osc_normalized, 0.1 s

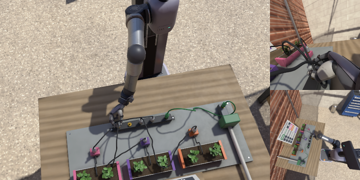R 515 -405 900, 89 -10 -45, -11 -99 0, 14, tips 13 26 104, 20 52 106, 4 52 105, -8 34 52. Base. Camera 987 -450 2263, -42 13 -90, 30 95 0

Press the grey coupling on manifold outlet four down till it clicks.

[0.001, 0.005, -0.014, 0.000, 0.000, 0.000, 1.00, 0.000, 0.000, 0.000, -0.006, -0.004, -0.005, -0.006, -0.006, 0.000, 0.000, 0.000, 0.000, 0.000, 0.000, 0.000]
